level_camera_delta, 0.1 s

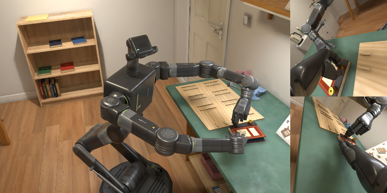R 392 962 1017, 10 97 21, 38 -23 90, 30, tips 55 104 74, 27 144 97, 4 154 102, -18 145 97, -40 123 85. L 445 893 1169, 0 100 0, 57 0 82, 12, tips 15 -32 124, 24 -59 125, 6 -59 124, -10 -43 56, -22 -42 51. Base. Camera 955, -3 51 86, 100 6 0

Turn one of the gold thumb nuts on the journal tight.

R498511498494500504485t501500500i500500500m500477519r500500500l500500500 L500501499500500500502t500501500i500499500m500499500r500501500l500500500 B500500500
